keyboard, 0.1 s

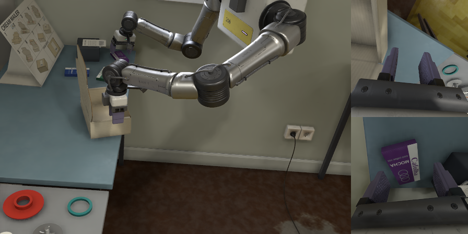R -190 909 1872, -24 96 11, -86 -16 -48, 81. L -129 825 1176, 0 100 0, 34 0 -94, 40. Base. Camera 965, 5 57 82, 100 -10 0

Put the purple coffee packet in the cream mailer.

-
